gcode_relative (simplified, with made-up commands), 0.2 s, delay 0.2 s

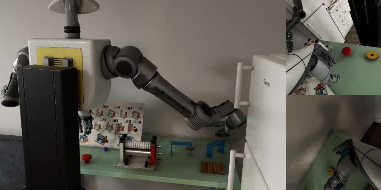R 683 -501 160, 26 91 -32, 67 -41 -62, 104, tips 9 -10 133, 26 113 135, 7 112 135, -11 43 73. L 405 199 133, 1 0 -100, 34 94 0, 36, tips 14 -25 134, 26 -77 136, 6 -77 135, -11 -43 71. Base. Camera -945 -721 707, 91 37 -21, 38 -93 1

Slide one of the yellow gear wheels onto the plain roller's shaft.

T1 G91 G1 X1.4 Y6.0 Z-4.5 A-3.0 B-2.2 C3.5 S81.9
T1 M100 (thumb) 1.6 6.5 -0.1
T1 M100 (index) -0.1 -7.1 -0.5
T1 M100 (middle) 0.0 -6.9 -0.7
T2 G91 G1 X0.0 Y0.0 Z0.0 A0.0 B0.0 C0.0 S35.7
